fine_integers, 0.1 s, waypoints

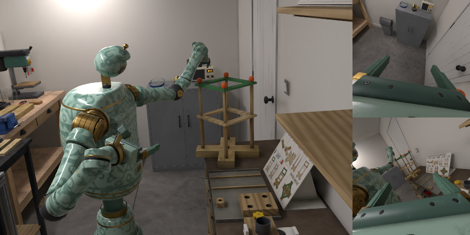R 285 -361 488, 36 93 -7, 90 -37 -23, 110. L 335 804 534, -19 80 -58, 97 22 -1, 110. Base. Camera 625 -1446 911, -19 94 -30, 98 18 -7
28504,-36139,48767,-16041,-8377,-12718,11000,33492,80390,53360,-14273,-17847,-7338,10992,0,0,0

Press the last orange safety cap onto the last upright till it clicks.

done
